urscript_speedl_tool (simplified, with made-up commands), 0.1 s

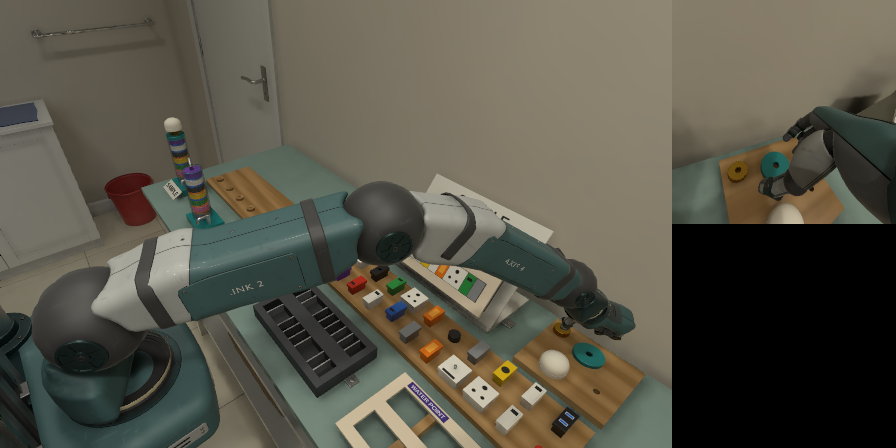R 488 626 518, 9 92 38, 97 1 -24, 45, tips 15 6 124, 15 88 125, 6 44 74. Base. Camera 718, -1 58 81, 100 1 0

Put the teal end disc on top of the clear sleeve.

speedl(in_tool([-0.045, 0.033, 0.088, 0.00, 0.00, 0.00]), a=5)
rq_move(135)
set_thumb([0.000, 0.000, 0.000])
set_index([0.000, 0.000, 0.000])
set_middle([0.000, 0.000, 0.000])
set_base([0.000, 0.000, 0.00])
